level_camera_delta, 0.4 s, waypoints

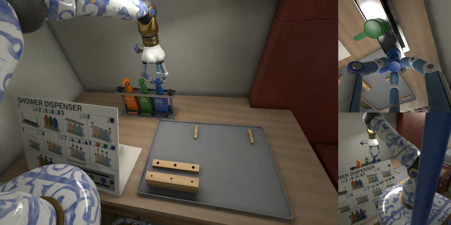R -83 339 583, 1 100 0, 93 0 36, 26, tips 0 -21 145, 18 10 145, -19 10 145. Base. Camera 538, -6 68 73, 100 9 0

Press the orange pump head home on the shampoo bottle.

R500481500500500500506t500497501i503502501m497502501 B500500500
